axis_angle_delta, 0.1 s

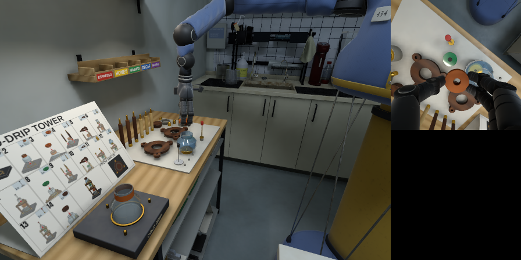R 712 -386 141, 3 -2 -100, -1 100 -2, 44, tips 0 -33 176, 15 34 178, -15 33 178. Base. Camera 873 518 492, -21 -89 -40, -97 23 1

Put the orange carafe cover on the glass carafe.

position: 2.7 4.7 0.6; rotation: -0.09 -1.00 0.01 0.4; gripper: 2.9; thumb: 0.0 1.5 -0.4; index: 0.0 -1.2 -0.3; middle: 0.0 -1.2 -0.3
base: 0.0 0.0 0.0
